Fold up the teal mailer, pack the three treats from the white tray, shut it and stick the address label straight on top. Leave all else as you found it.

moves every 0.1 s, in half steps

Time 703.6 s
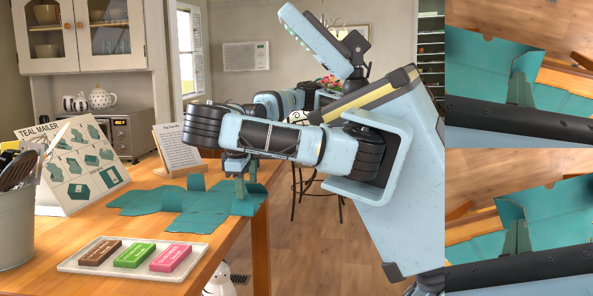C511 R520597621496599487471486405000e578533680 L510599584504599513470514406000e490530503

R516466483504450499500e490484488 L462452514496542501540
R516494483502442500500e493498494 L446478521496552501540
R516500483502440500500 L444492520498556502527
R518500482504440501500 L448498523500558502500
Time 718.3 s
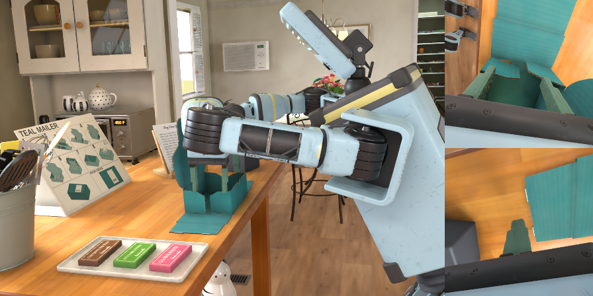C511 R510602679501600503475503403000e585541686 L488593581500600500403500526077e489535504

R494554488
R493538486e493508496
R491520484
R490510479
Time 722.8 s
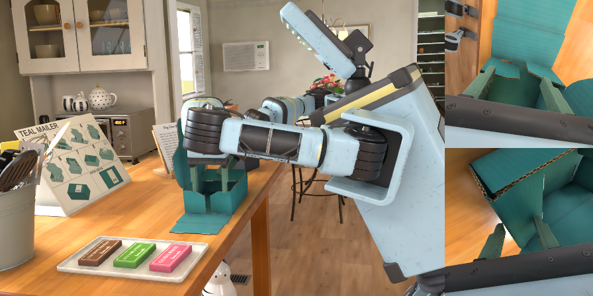C511 R495595633442579479477460411049e588542688 L488593581500600500403500526077e489535504

R493532503536502494500
R495534505536502494492
R496528509534502495500
R500526510528500496483
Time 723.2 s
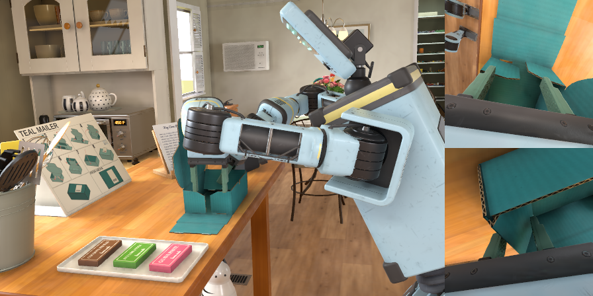C511 R494600633445583501475485404039e580539683 L488593581500600500403500526077e489535504

R500516516524500495500e481484483
R501508515524500493500
R502506519525500491500
R502504521522500493477
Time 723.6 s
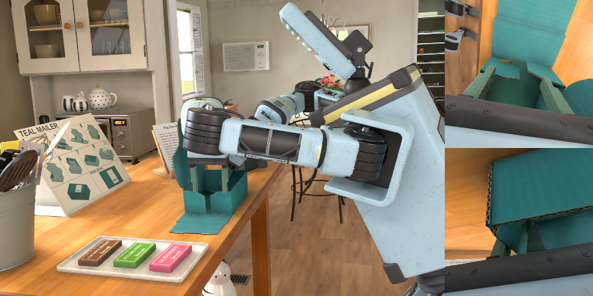C511 R495602635447584516476503403024e576535679 L488593581501600500403500526078e489535504

R502504519
R499502514500502498500
R498504508489504502500
R497504505485504503500
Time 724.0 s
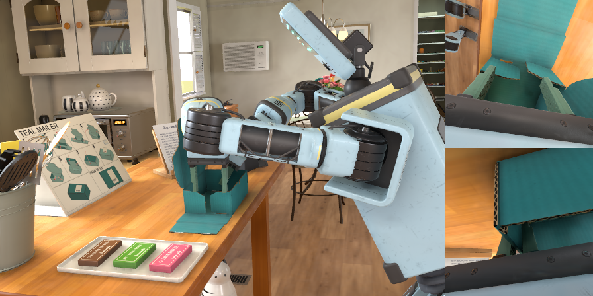C511 R495601636448584516476503403011e577536680 L488593581501600500403501526078e489536504

R497500505489502502500
R495496503491500502500
hold
hold
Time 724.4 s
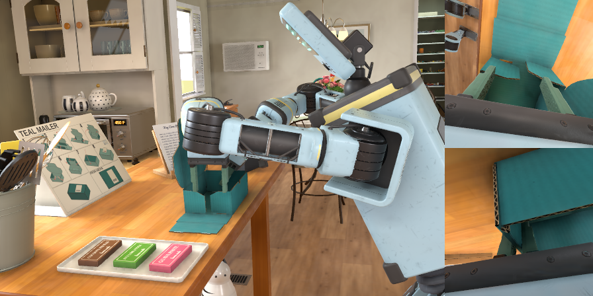C511 R495602636447584511475497403010e578537681 L488593581501600500403500526078e489535504

hold
R497506505500500500509
R496516507506500499500
R498528510515500495500e484498488
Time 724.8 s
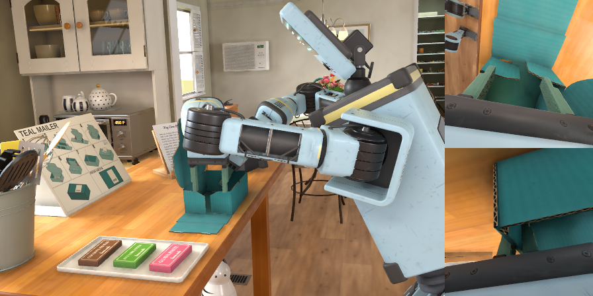C511 R495603636446583513475499403010e577537681 L488593581501600500403500526078e489536504

R499536512522500493500e472498477
R497536512518500492509e476502480
R498538510514502493509
R498540510
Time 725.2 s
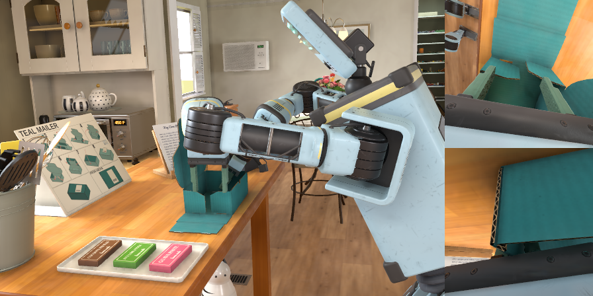C511 R495605637449583522476511404015e574536677 L488593581500600500403500526078e489535504

R498542508507502497509
hold
hold
hold
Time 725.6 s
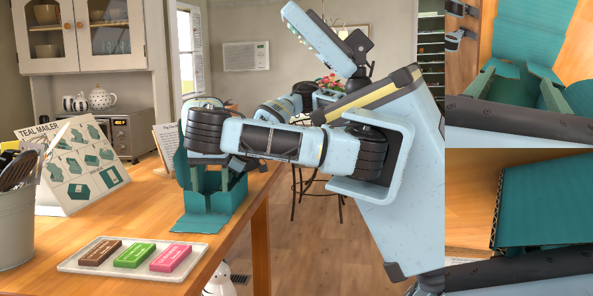C511 R496606637451584522477512403016e573536677 L488593581501600500403500526077e489535504

R494540507
R494544507
hold
R494542507503502503509
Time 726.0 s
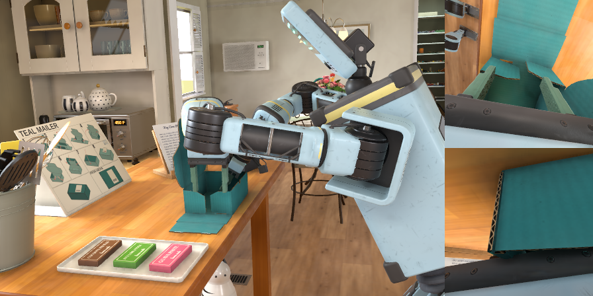C511 R496606637452585523476512404017e573536677 L488593581501600501403501526078e489535504

hold
hold
hold
hold
L496506499
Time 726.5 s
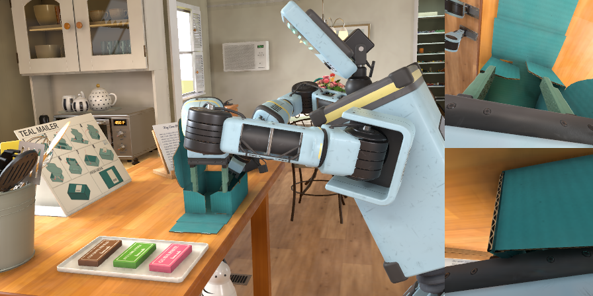C511 R496607637452585523476512404017e573536677 L488593581501600501403501526078e489535504

L497484497498496502460
L493468486500474502460
L485466474502450500460
L483482465500440500460
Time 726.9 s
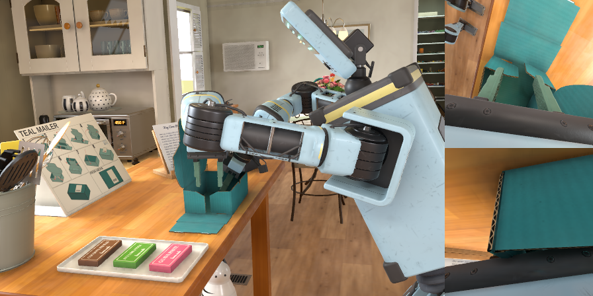C511 R496607637453585523476512404017e573536677 L487587578500600500400500507044e489533501

L483494465500438500460e504490464
L483500465500436500470e506486464
L484500464500436498500
L482498463500438498500
